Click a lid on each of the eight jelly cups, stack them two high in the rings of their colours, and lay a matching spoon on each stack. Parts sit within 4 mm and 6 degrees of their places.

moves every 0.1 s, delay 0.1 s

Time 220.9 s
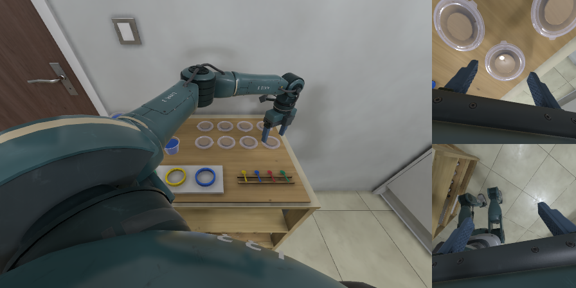C543 R592533228500600501570501429110e604503158 L558601372500600500588500548085e488539347 E545543

hold
L501509501
L501517501500501500500e504505499
L500518500
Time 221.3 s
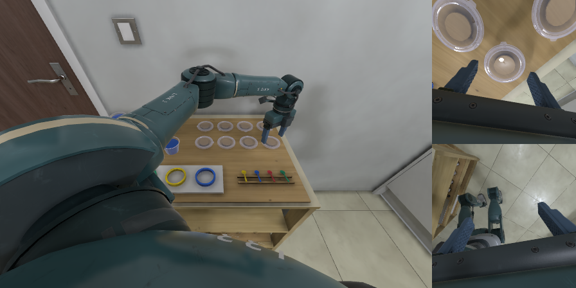C543 R592532228500600501570501429110e604503158 L558604372500600500588500548085e489540347 E545543

L500512500
L500507500
hold
hold
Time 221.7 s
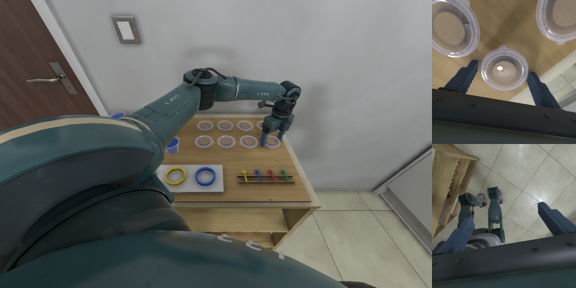C543 R592532228500600501570501429110e603503158 L558607372500600500588500547085e489541347 E545543

hold
L500500500500500500497
L500500500500500500496
hold
L500500500500500500497
hold
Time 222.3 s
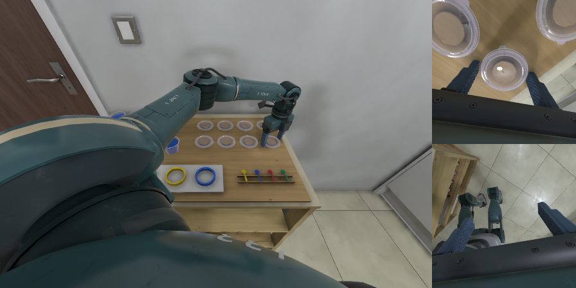C543 R592532228500600501570501429110e603503158 L558607372500600500588500547078e489541347 E545543

L500500500500500500497
hold
hold
L498495500
L494487500
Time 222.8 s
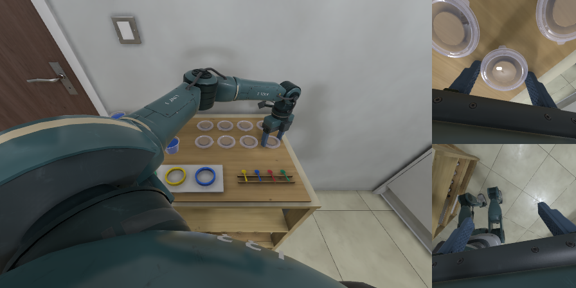C543 R592532228500600501570501429110e603503158 L558606372500600500588500547077e489540347 E545543

L483482499
L466483497
L453486496
L445490496500500500500
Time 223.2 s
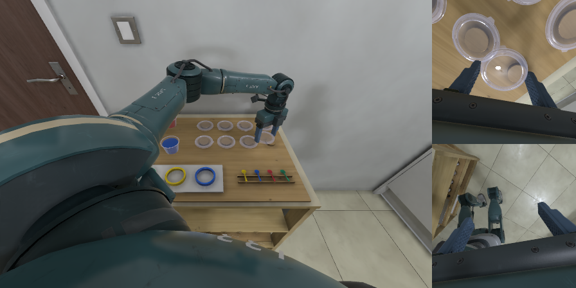C543 R592532228500600501570501429110e604503158 L545599371500600500588500547077e473536351 E545543

L441493495500500500500
L440494494
L440494494
L440493495e442497487
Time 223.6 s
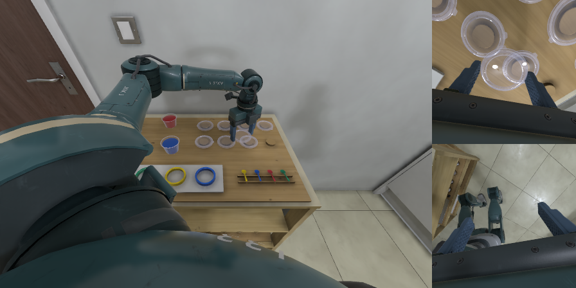C543 R592532228500600501570501429110e604503158 L519597368501600500588499547077e447535350 E545543

L440493495e446498483
L440494495
L440495494
L440493495
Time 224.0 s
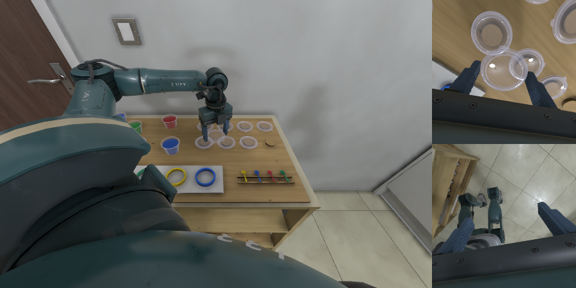C543 R592533228500600501570501429110e604503157 L493595365501600500588499547077e422536340 E545543

L440493495500500501500
L441493494
L445494495
L450496496e472510465
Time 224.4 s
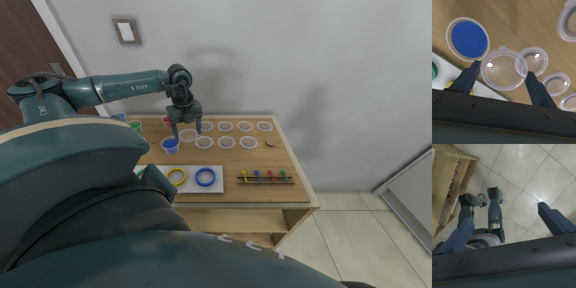C543 R592533228500600501570501429110e604503158 L467592363501600500588499547077e403539324 E545543

L461500496e479507472
L474504497e487503481
L486505499e494503490
L495503500e498501497
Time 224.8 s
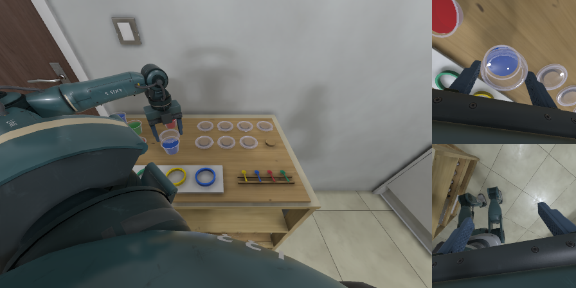C543 R592533228500600501570501429110e604503158 L455594361501600500588500547077e397542314 E545543

Le500498500
hold
hold
L501509499
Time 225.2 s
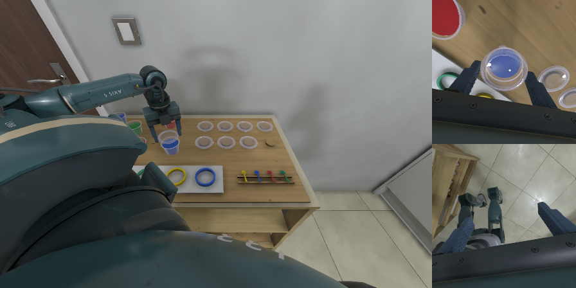C543 R592533228500600501570501429110e604503158 L455594361500600500588500547077e397542314 E545543

L502517498
L502516498
L501511499
L500506500
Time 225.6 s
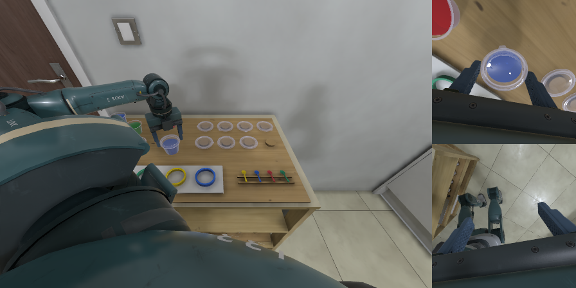C543 R592533228500600501570501429110e604503158 L455600361500600500588500547077e397541315 E545543

L500502500
hold
hold
L500500500500500500506
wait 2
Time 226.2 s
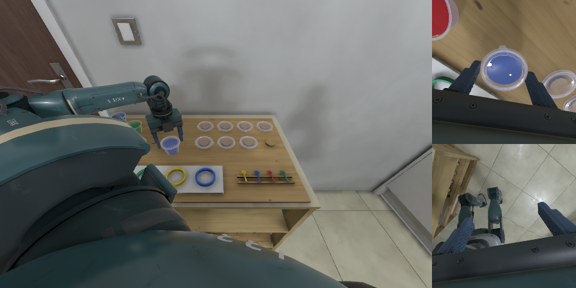C543 R592533228500600501570501429110e604503158 L455600361500600500588500547083e397541315 E545543

hold
L500497500
L500491500
L500490500
hold
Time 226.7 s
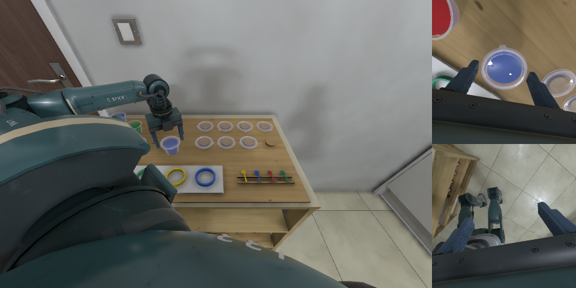C543 R592533228500600501570501429110e604503158 L455598361500600500588500547083e397541314 E545543

hold
hold
L500500500500500500475
hold
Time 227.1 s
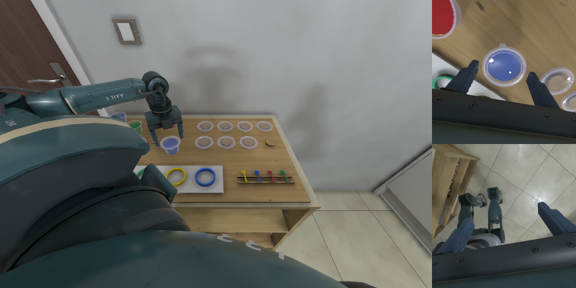C543 R592533228500600501570501429110e604503158 L455597361500600500588500547079e397541314 E545543

hold
hold
hold
hold
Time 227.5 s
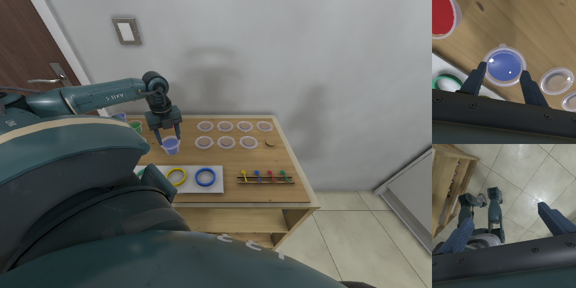C543 R592533228500600501570501429110e604503158 L455597361500600500588500547058e397541314 E545543

L500503500
L500508500
L500511501
L499513500e500502500
L499515500e500503500
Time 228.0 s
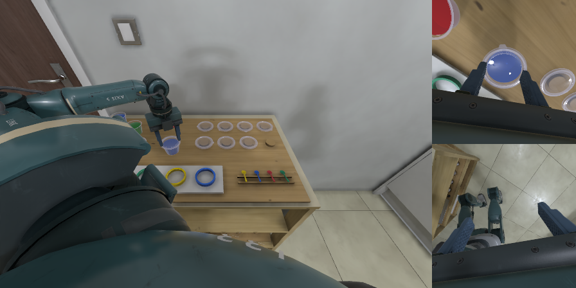C543 R592533228500600501570501429110e604503158 L455599361500600501588499547058e397541315 E545543

hold
L499510501
L499504501
L499496501
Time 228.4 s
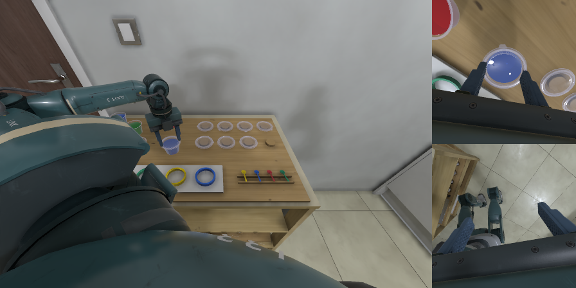C543 R592533228500600501570501429110e604503158 L456599361501600500588499547058e397541315 E545543

L499488501
L500485500
hold
L500498500
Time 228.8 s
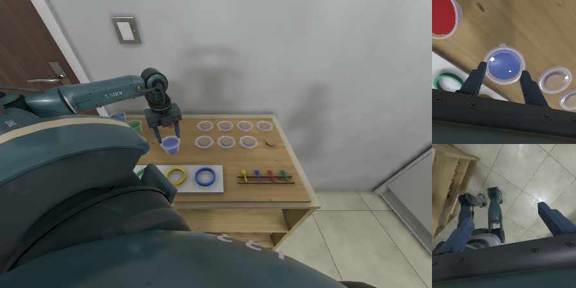C543 R592532228500600501570501429110e604503158 L455594361500600500588500547058e397541315 E545543

hold
hold
L510501503500500500527
L521502508
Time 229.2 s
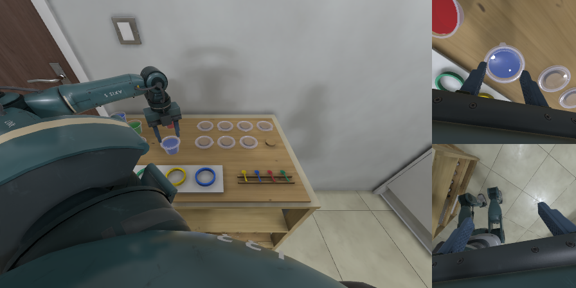C543 R592532228500600501570501429110e604503158 L457594362500600500588500547061e398541316 E545543

L534502513501503500500
L544502516503506500500
L551503519505508501500
L555503521506510501500
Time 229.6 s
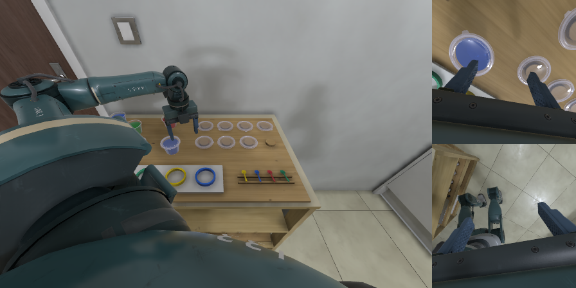C543 R592532228500600501570500429110e604503158 L475595368499600504591499540085e410538330 E545543

L557503522506512500500e544493534
Re500498499 L557503522507513500500e547491531
L557503521507514501500e550492527
L557502522507514501500
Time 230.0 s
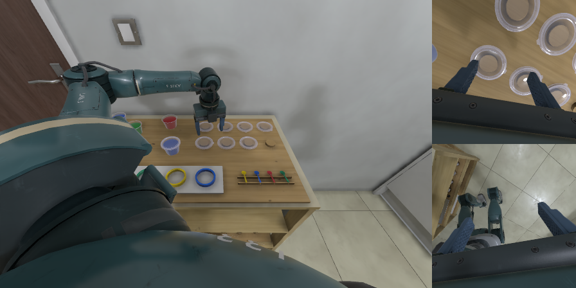C543 R592533228500600501570500429110e604503157 L500597378499599514598498522085e431536344 E545543

L557502522507514500500
L557503522507514500500
L556503522507513500500
L557502522507513500500
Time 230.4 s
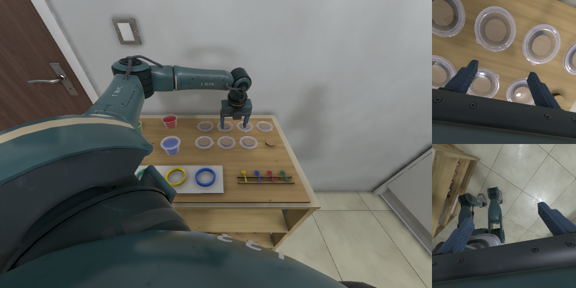C543 R592533228500600501570500429110e604503157 L525598388502597524600498502085e454536351 E545543

L557502522507513500500
L556503522506512501500
L550504520505510501500
L543505516505507500500
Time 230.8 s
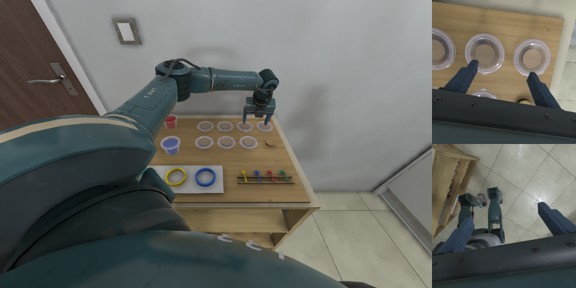C543 R592533228500600501570500429110e603503157 L549599397505595531599500484085e478538350 E545543

L530506512503504499500
L517507508
L506505505501501500500
hold
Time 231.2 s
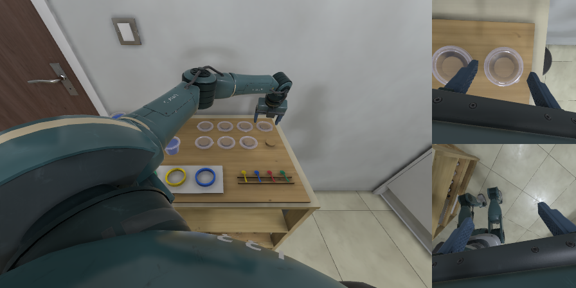C543 R592533228500600501570500429110e604503157 L558601401507594533598500480085e489541347 E545543

hold
L500500500
L500501500
L500507501
L500514502
